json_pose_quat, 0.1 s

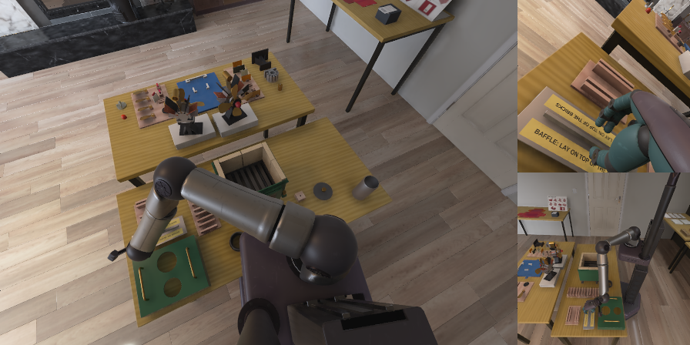R 270 546 55, 0 0 -100, 96 29 0, 27, tips 15 25 125, 24 68 126, 6 67 125, -10 40 66, -22 39 59. Base. Camera 5 148 981, 46 -7 -88, -14 -99 0
{"arm": {"position": [0.270, 0.546, 0.055], "rotation": [0.000, 0.596, 0.803, 0.000], "gripper": 0.027, "thumb": [0.015, 0.025, 0.125], "index": [0.024, 0.068, 0.126], "middle": [0.006, 0.067, 0.125], "ring": [-0.010, 0.040, 0.066], "little": [-0.022, 0.039, 0.059]}, "base": [0.000, 0.000, 0.000]}

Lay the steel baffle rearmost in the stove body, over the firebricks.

{"arm": {"position": [0.269, 0.545, 0.042], "rotation": [0.000, 0.600, 0.800, -0.001], "gripper": 0.017, "thumb": [0.015, 0.031, 0.124], "index": [0.024, 0.062, 0.126], "middle": [0.006, 0.063, 0.126], "little": [-0.021, 0.039, 0.059]}}
